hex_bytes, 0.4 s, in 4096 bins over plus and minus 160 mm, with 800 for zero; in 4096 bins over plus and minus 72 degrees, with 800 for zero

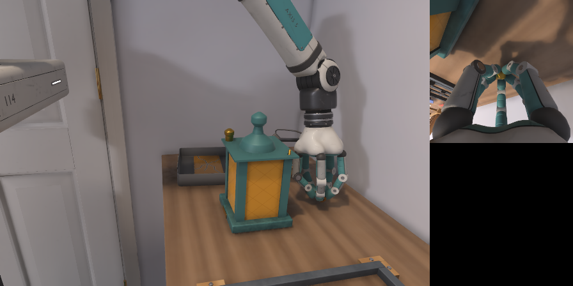R 238 309 539, 8 98 -20, 100 -7 6, 15, tips 0 -15 145, 14 -4 145, 7 13 146, -10 14 146, -17 -7 146. Base. Camera 342, 0 34 94, 100 -1 0

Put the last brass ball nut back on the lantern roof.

7ED7FE7D0800800800FF88007E88198267F582682780F8287E581A81A7E680081A800800800
